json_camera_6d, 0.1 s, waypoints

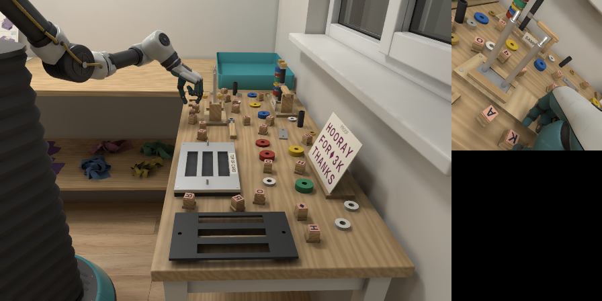R -121 -178 1209, -2 89 46, 100 -3 10, 15, tips 15 25 124, 15 68 126, 6 44 75, -10 40 66, -22 39 59. Base. Camera 473, 2 -89 -46
{"arm": {"position": [-0.121, -0.178, 1.209], "rotation": [-0.097, -0.463, 0.881, 0.995, -0.028, 0.095], "gripper": 0.015, "thumb": [0.015, 0.025, 0.124], "index": [0.015, 0.068, 0.126], "middle": [0.006, 0.044, 0.075], "ring": [-0.010, 0.040, 0.066], "little": [-0.022, 0.039, 0.059]}, "base": [0.000, 0.000, 0.000]}

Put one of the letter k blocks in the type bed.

{"arm": {"position": [-0.120, -0.151, 1.223], "rotation": [-0.098, -0.462, 0.881, 0.995, -0.028, 0.095], "gripper": 0.015, "thumb": [0.015, 0.025, 0.124], "index": [0.015, 0.068, 0.126], "middle": [0.006, 0.044, 0.074], "ring": [-0.010, 0.040, 0.065], "little": [-0.021, 0.039, 0.059]}, "base": [0.000, 0.000, 0.000]}
